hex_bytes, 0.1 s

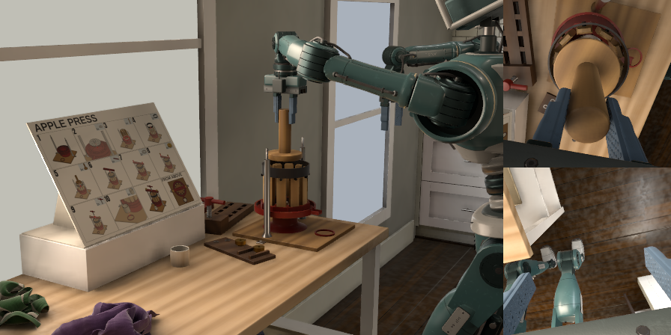R 433 326 2123, -1 100 0, 52 1 85, 110. L 92 277 1904, 0 100 1, 84 0 -54, 34. Base. Camera 601, 0 21 98, 100 0 0

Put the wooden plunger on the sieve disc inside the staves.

8008008008008008000008078038A8800800800FFF800800800
